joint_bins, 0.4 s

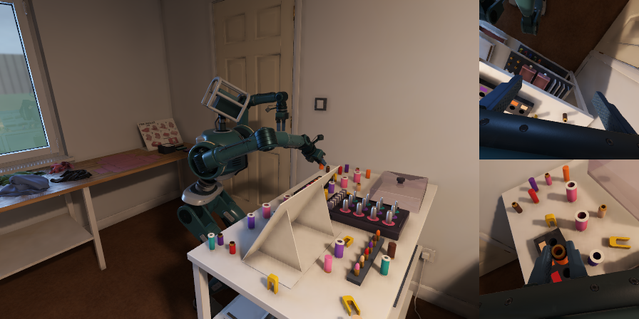R joints 114 2 -110 84 -89 32 34, 523 180 154, 41 61 -67, 83 -56 0, 23. L joints 28 133 -2 119 138 -97 20, 252 370 278, 0 0 -100, 0 100 0, 110. Torso joints 248. Base. Camera 649 -1223 603, -38 88 -30, 92 39 -3

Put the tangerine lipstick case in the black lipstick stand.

106 110 111 114 106 105 138 31 128 128 128 128 128 128 128 255 128 128 128 128
